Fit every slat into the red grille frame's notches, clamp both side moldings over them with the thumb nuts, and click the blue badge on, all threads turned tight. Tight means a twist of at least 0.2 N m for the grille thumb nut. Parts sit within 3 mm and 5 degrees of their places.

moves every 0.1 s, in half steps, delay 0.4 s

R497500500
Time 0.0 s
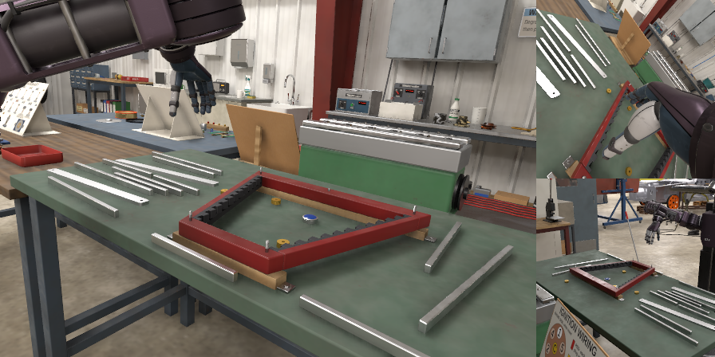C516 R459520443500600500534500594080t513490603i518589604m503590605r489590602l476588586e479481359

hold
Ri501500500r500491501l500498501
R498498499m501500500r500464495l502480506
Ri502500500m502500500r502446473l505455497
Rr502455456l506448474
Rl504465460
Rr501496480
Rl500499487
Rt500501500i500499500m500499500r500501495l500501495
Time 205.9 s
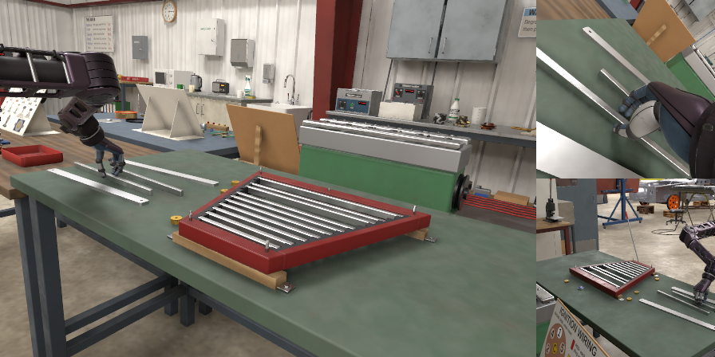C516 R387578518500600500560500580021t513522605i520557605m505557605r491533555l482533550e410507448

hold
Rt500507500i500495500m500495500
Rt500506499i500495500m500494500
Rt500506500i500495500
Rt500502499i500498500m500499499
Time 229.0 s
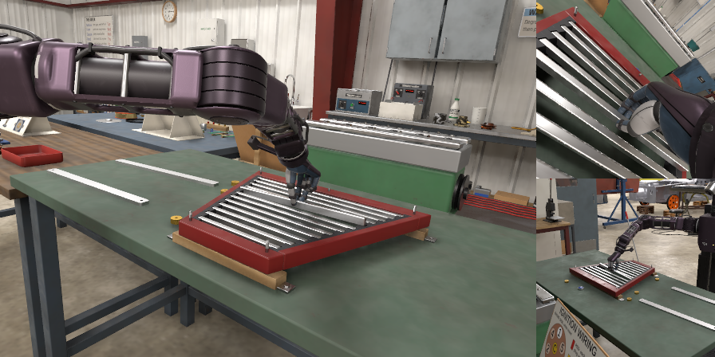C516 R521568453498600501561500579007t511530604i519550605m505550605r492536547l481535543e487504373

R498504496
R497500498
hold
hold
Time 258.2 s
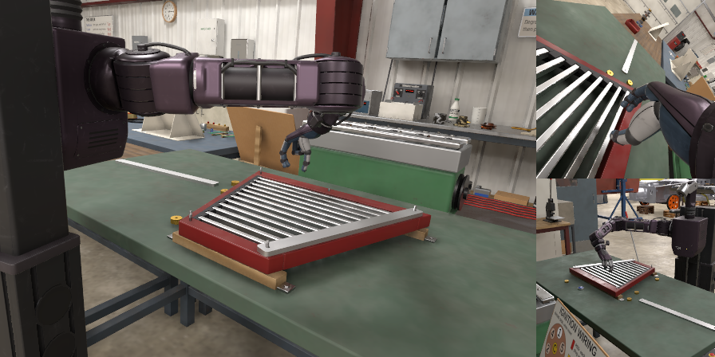C516 R521555485500600500422500563042t513512604i520567605m505567605r491534556l482533549e527502409

R445500533500520500500
R426500543500528500500
R413498551500534500500
R406498554501536498500e496478541
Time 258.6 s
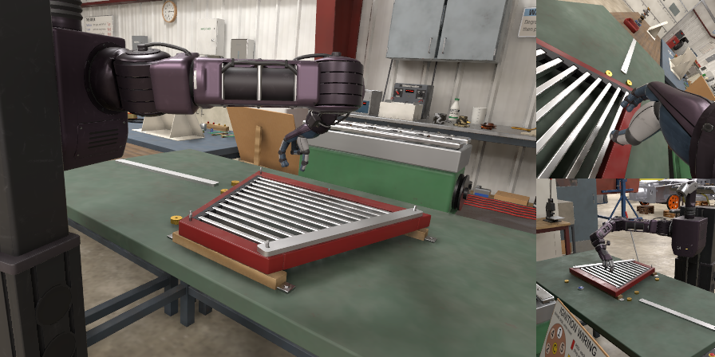C516 R519555486500600500424500565042t513512604i520567605m505567605r491534556l482533549e527502409

R402498556503536500500e492468553
R401498558502538501500
R401498558502538501500
R401498558502538501500
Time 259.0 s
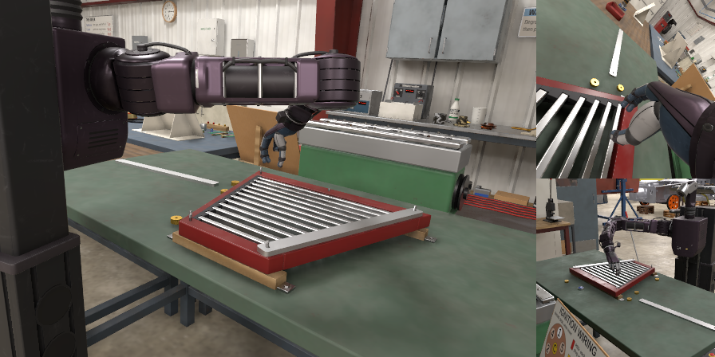C516 R505555495500600499439501579042t513512604i520567605m505567605r491534556l482533549e527501413

R402500556502538501500
R401500558502540501500
R401500558500540500500
R403498559500538500500e437496605
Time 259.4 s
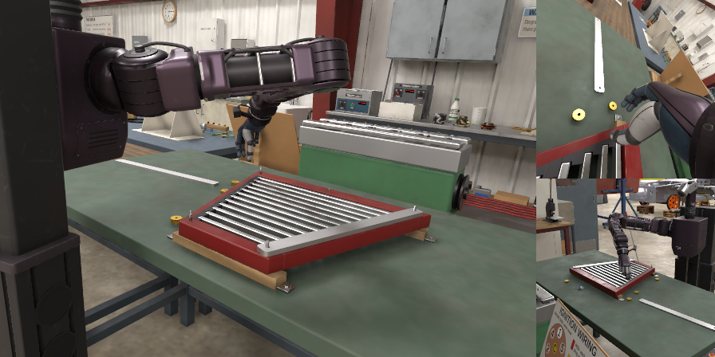C516 R485555507501600500461501592042t513512604i520567605m505567605r491534556l482533549e524494427

R403498559502538501500e426496602
R404498557503538500500e418502596
R402498556503538500500e407502591
R403500555502538501500e397504584
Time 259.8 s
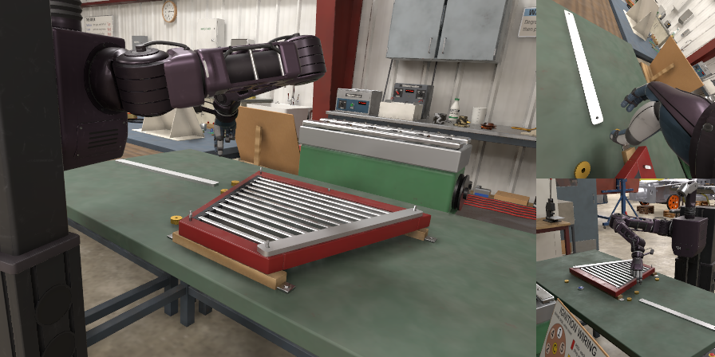C516 R465555519500600499487501599042t513512604i520567605m505567605r491534556l482533549e515491447

R403498555500538500500e389506576
R403500555500538500500e381506566
R407506552503534500500e379510555
R414512550503532500500e393536542
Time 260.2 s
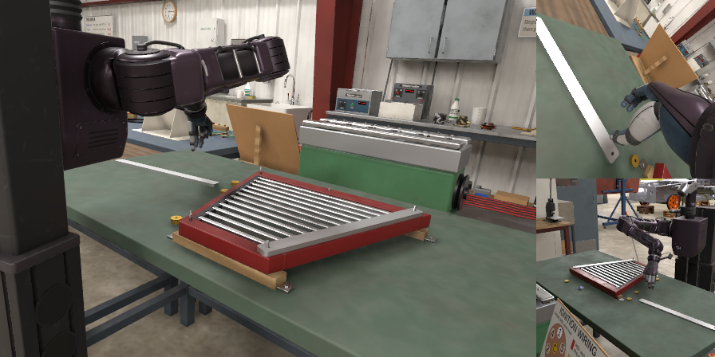C516 R446555531500600500514500599042t513512604i520567605m505567605r491534556l482533549e498491468

R435526537501524498500e419560529
R458540525501518498500e444566517
R479552512e469564510
R491558503502504501500e486552502
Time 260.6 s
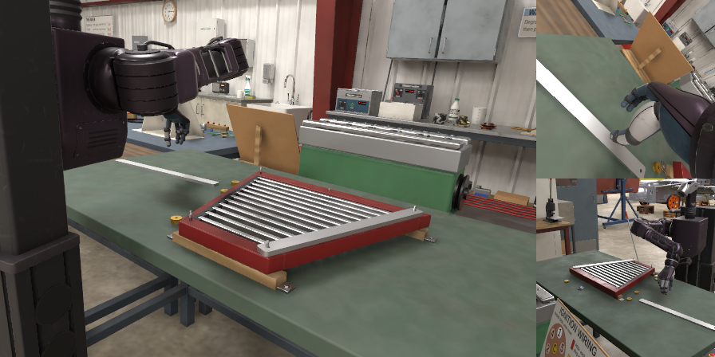C516 R427556542500600500539500592042t513512604i520567605m505567605r491534556l482533549e474492482

R497554500e496548499
R498540499e500544497
R500524497e501532498
hold
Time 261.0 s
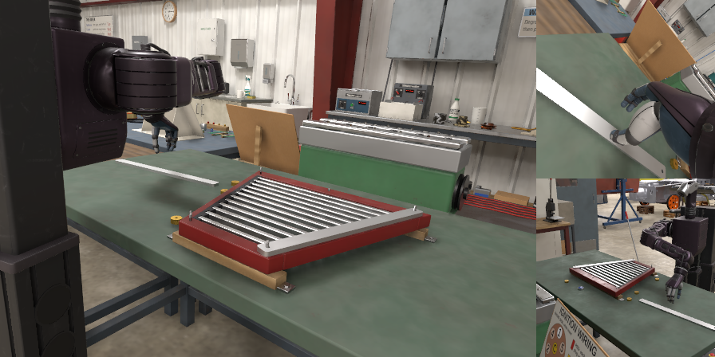C516 R419564547500600499549500587042t513512604i520567605m505567605r491534556l482533549e461505486

hold
hold
hold
hold
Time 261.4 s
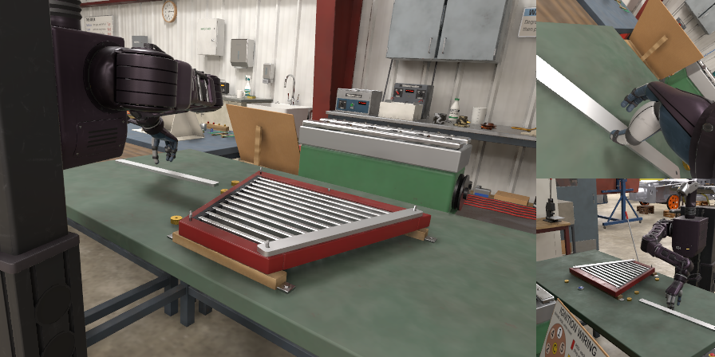C516 R419572547500600500549500587042t513512604i520567605m505567605r491534556l482533549e460513486

R501498498
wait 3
R498510499
R496522499
R496530499
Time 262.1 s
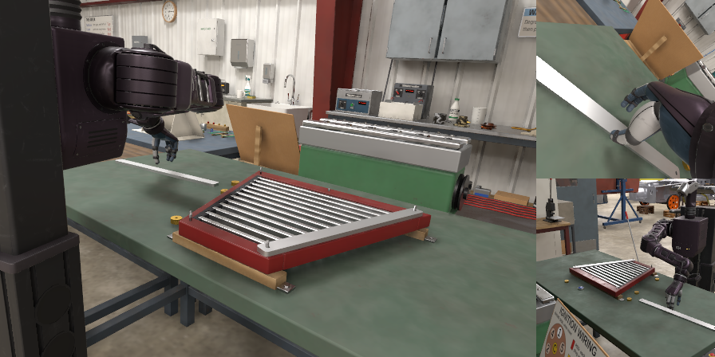C516 R419572547500600500549500587042t513512604i520567605m505567605r491534556l482533549e461513486

R496534499
R497532498501500498500e492530497
R497526498e496532495
Re497522498
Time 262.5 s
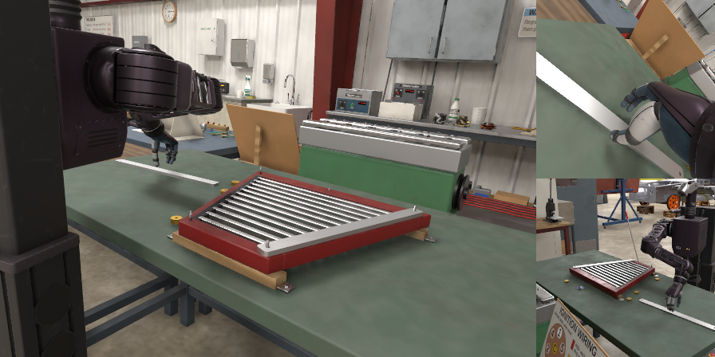C516 R419575547500600500549500587042t513512604i520567605m505567605r491534556l482533549e460515486

hold
hold
Rt500505500i500495500m500495500
hold
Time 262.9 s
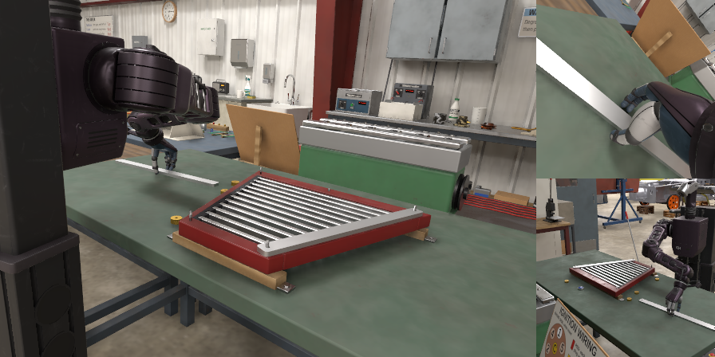C516 R418580547500600500549500587042t512512604i520567605m505567605r491534556l482533549e459520485

Ri500495500
R500502500t500504500i500495500m500495500
Rt500504500i500495500m500495500
Rt500504500i500495500
Rt500505500i500501500m500500501
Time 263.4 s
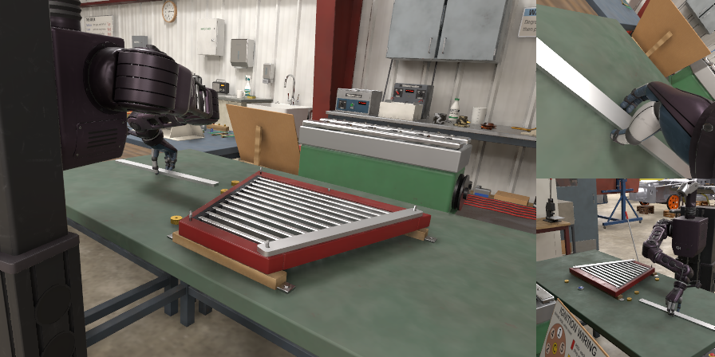C516 R418580547500600500549500587037t512514604i520564605m505564605r491534556l482533549e459521485

Rt500505500i500501500m500501500
Rt500506500
Rt500506500
Rt501508498i500496499m500495499r500500499
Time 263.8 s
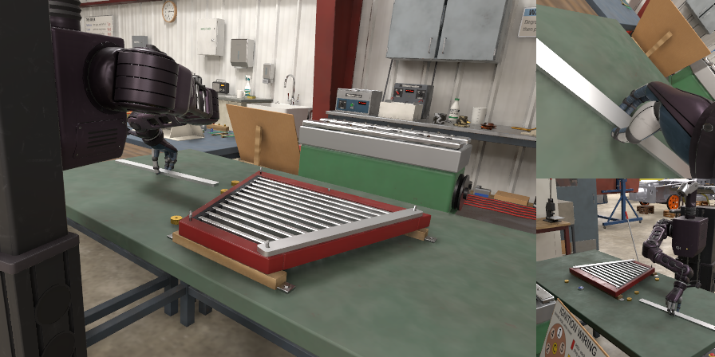C516 R418580547500600500549500587030t512516605i520559605m505559605r491534556l482533549e459521485

Rt502516496i499492499m500492498r500500497l501500498
R500502500t502522493i499489497m500489496
R500500500i499491498
R500496500t502522493i499490497m499490496r500500498l501500498
R500482500m499490497r500500498
R498462499r500500498l500500498
R498432499r500500498l500500498e507450507
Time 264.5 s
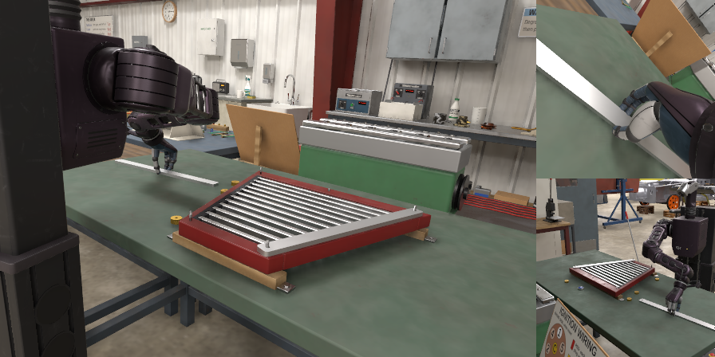C516 R418580547500600500549500587025t512520604i520557605m506557605r491534553l482533548e459521485

R501408496500498500500e515420506
R514400480500490500500t502521494r500500498l500500498e542412500
R528408463500478500500e564416489
R541438448500468500500e585436476
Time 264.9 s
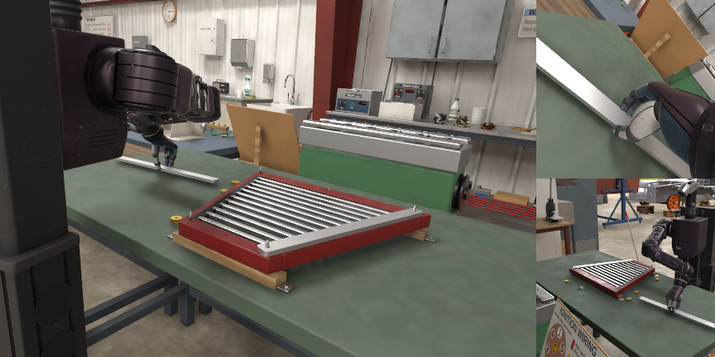C516 R418576547500600500549500587025t513520604i520558605m505558605r492534551l482533546e460520485

R547464440498464499500r500501498l500501499
R549484437497460500500
R549492437497460500500
R547498436500460500500
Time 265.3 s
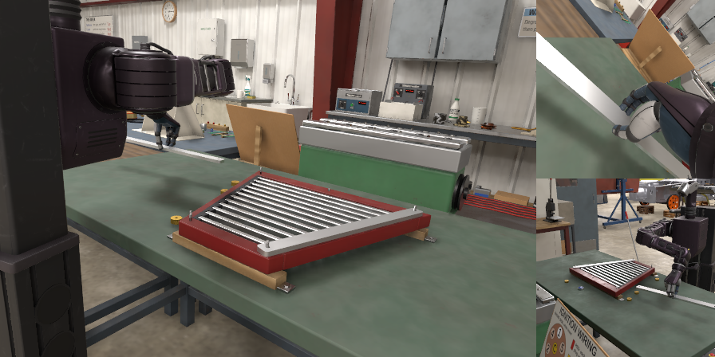C516 R422557543500600501540499592025t513520604i520558605m505558605r492534549l482533544e467503485

R547498436500460500500
R547498436499460502500
R549498437497460500500e573492434
R548498438498460499500e569490429
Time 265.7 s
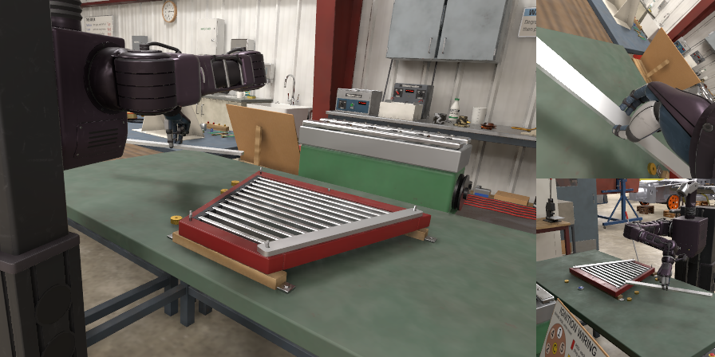C516 R432555530501600500514500599025t513520605i520558605m505558605r492534548l482534543e486498477

R547498436500460500500e563492424
R547498436500460500500
R546498437498460499500
R548498438498460499500
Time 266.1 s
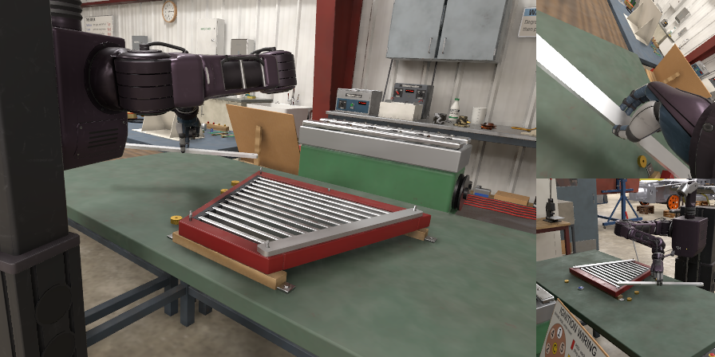C516 R443555518500600500486500599025t513520605i520558605m505558605r492534548l482534543e503498465

R548498438497460500500
R549498437497460500500
R548496438500460500500
R546498437500460500500
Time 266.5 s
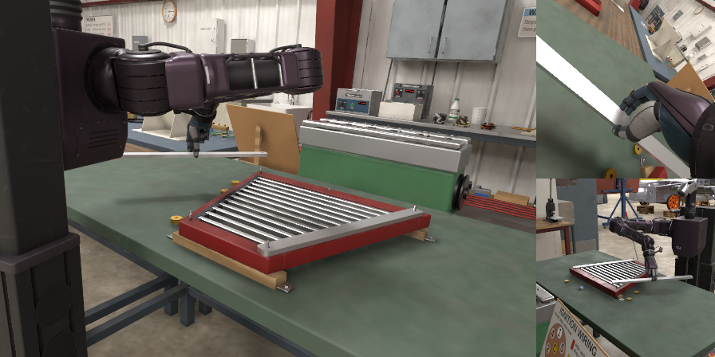C516 R453555505501600501458500591025t513520605i520558605m505558605r492534548l482534543e516496449

R545498439498462499500
R548498438498460499500t501521494m500489496r500501499l500501500
R548498438498460499500
R548498438499460502500
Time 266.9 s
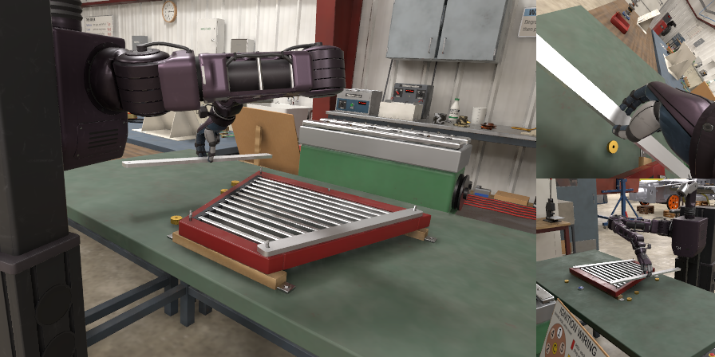C516 R463555492500600501435500576025t513520605i520558605m505558605r492534548l482534543e523496431

R544500440499462502500
R539502447497466500500
R533506457498472499500
R522514472498480499500
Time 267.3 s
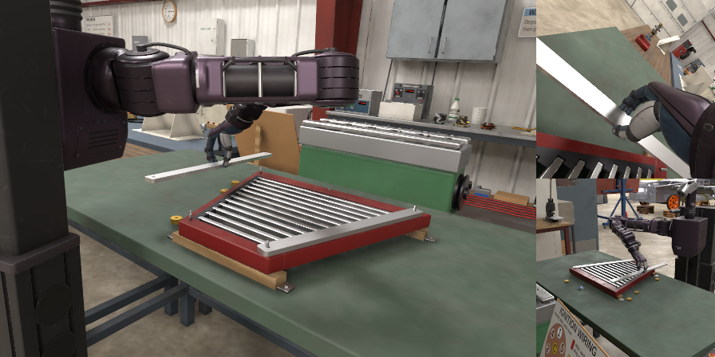C516 R473555480501600501417500555025t512520605i520558605m506558605r492535547l481535543e526500414

R513520485498488499500
R505514493
hold
hold
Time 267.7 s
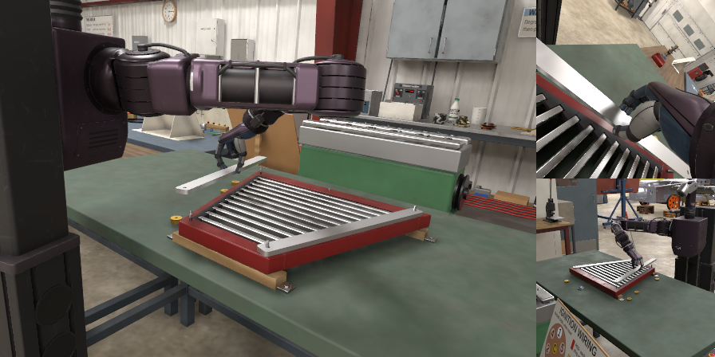C516 R481556470500600501406500535025t512520605i520557605m506558605r492535547l481535543e527503403

hold
hold
R497498500
R496498502
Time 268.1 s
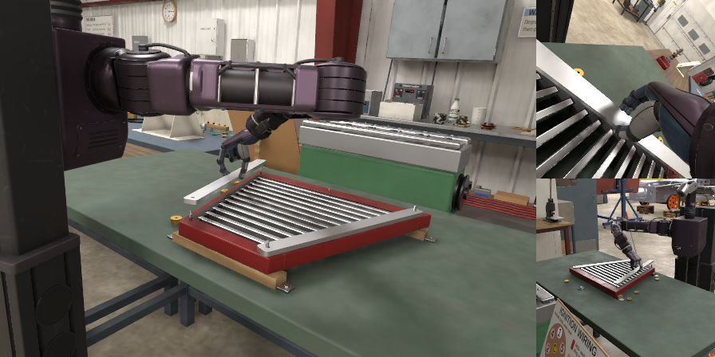C516 R483558468500600500405500532025t512520605i520557605m506558605r492535547l481535543e526504402

hold
hold
hold
R498500499
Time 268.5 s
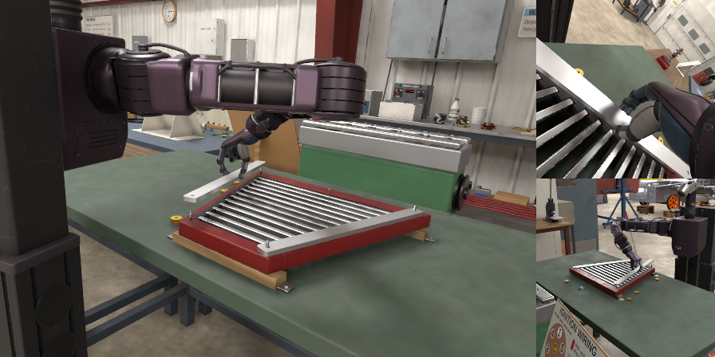C516 R483559468500600500405500532025t512520605i520557605m506558605r492535547l481535543e526504402

R501504498503502500500
R502508497504502498500
R502508497504502498500
R501508498
R500508500501502498500t503521493m499488495r500501500
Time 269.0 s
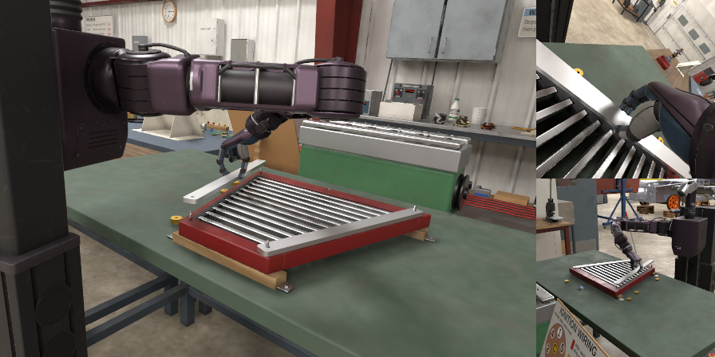C516 R482559468500600500405500532025t512520605i520557605m506558605r492535547l481535543e527504402

R498510499
R496508499
R494504501
R493500503
